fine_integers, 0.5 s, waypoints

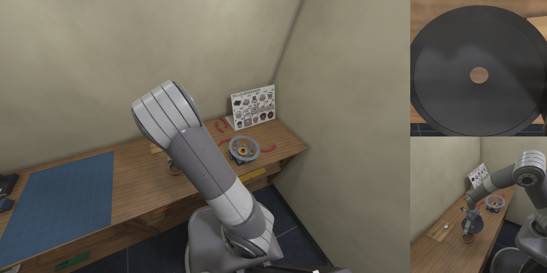R 505 164 130, 0 0 -100, 13 -99 0, 152, tips 0 -101 171, 30 97 174, 0 101 172, -30 97 174. Base. Camera 16 141 864, 64 -13 -75, -20 -98 0
50490,16401,13027,-31319,-1978,-52,15230,0,-10057,17101,3034,9653,17428,0,10069,17222,-3034,9740,17422,0,0,0

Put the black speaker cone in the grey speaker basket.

51197,5022,16027,-31378,-1979,43,15230,0,-9857,17204,3034,9566,17464,0,9828,17340,-3034,9749,17360,0,0,3
